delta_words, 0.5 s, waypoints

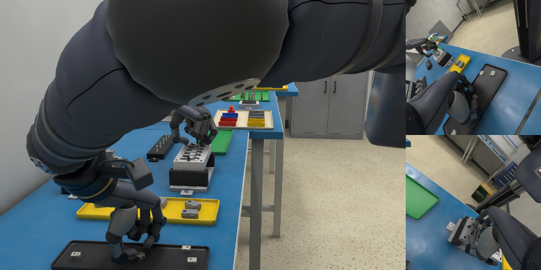R -23 270 916, -1 100 1, 99 1 -14, 13, tips 17 27 107, 17 65 109, 6 45 63, -10 43 55, -22 42 50. L -96 322 537, 0 100 0, -53 0 -85, 10, tips 17 -29 106, 18 -65 108, 6 -43 74, -10 -40 66, -21 -39 60. Base. Camera 331, 0 26 97, 100 1 0

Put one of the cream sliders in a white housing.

R right 1 down 1 away 1 close 13t500507497i501491496m500500501r500500500l500500500 L down 4 cw 1 close 10t500495500i501510500m500500500r500500500l500500501 B500500500
